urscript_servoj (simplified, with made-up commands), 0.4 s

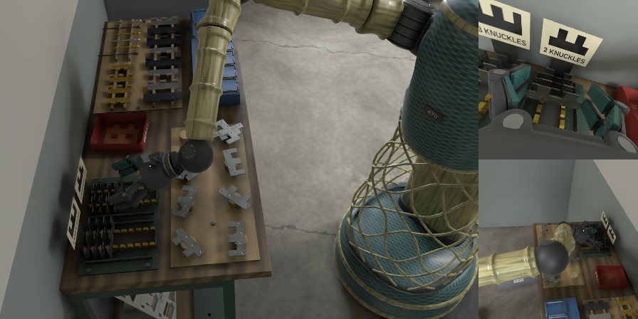R joints 113 36 44 93 -146 -66 -65, 984 -357 65, 77 -48 -41, -53 -85 0, 99. Torso joints 559. Camera 1198 470 1038, -40 -54 -74, -80 60 -1
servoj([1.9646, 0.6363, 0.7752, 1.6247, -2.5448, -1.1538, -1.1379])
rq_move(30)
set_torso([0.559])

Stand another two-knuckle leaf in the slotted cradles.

servoj([1.9525, 0.6318, 0.7661, 1.6236, -2.5654, -1.1562, -1.1150])
rq_move(50)
